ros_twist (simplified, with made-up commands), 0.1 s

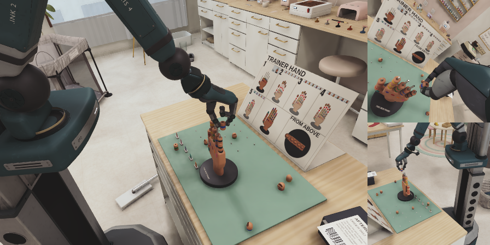R 528 67 254, 0 0 -100, 99 11 0, 4, tips 15 33 124, 16 59 125, 6 45 62. Base. Camera 465 -512 685, -7 81 -58, 99 0 -12

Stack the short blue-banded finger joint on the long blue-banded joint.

twist: {linear: {x: -0.033, y: 0.037, z: 0.020}, angular: {x: -0.02, y: 0.03, z: 0.13}}
gripper: {position: 0.000}
thumb: {thumb_x: 0.000, thumb_y: 0.000, thumb_z: 0.000}
index: {index_x: 0.000, index_y: 0.000, index_z: 0.000}
middle: {middle_x: 0.000, middle_y: 0.000, middle_z: 0.000}
cmd_vel: {linear: {x: 0.000, y: 0.000}, angular: {z: 0.00}}
